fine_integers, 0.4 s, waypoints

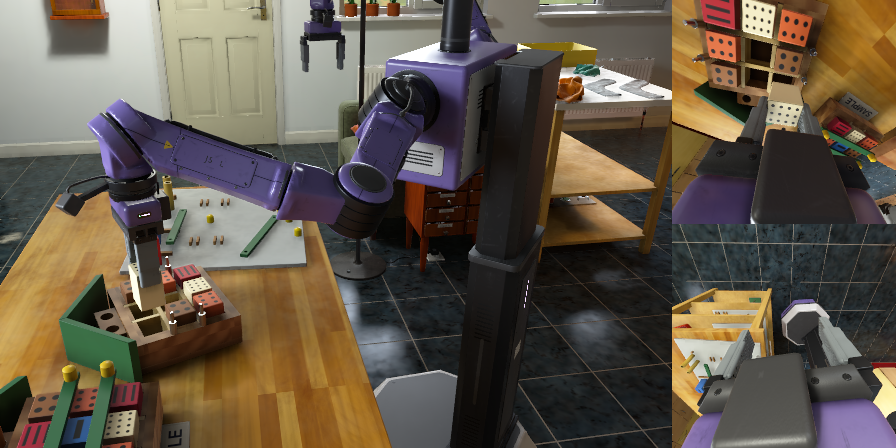R 529 -244 278, 0 0 -100, -62 -79 0, 94. L 242 711 154, 0 0 -100, -89 45 1, 44. Base. Camera -406 1239 596, 47 -78 -42, -86 -52 0
52909,-24441,27783,-29672,10270,26,9400,24213,71144,15371,16428,-26746,-67,4388,0,0,0

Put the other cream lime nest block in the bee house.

52901,-24449,27787,-29672,10268,26,9400,24459,71085,11953,16242,-26858,-92,3891,2,-1,4
